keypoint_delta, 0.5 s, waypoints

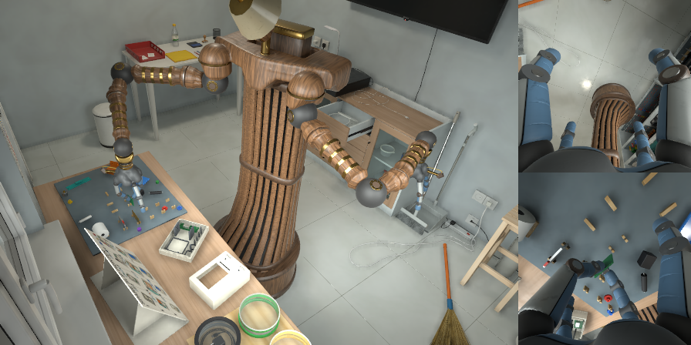R -543 1194 1289, -3 100 -2, 74 4 67, 6, tips 0 -13 178, 116 0 177, 0 13 179, -115 0 177. L 749 1068 1276, 0 100 0, 23 0 -97, 195, tips 0 110 179, 110 0 179, 0 -110 179, -110 0 179. Base. Camera 1279, 4 62 79, 100 -6 0

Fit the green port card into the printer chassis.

R624497363513500500495499498t500506496i500500500m500490494r500500500 L500501499 B500500500
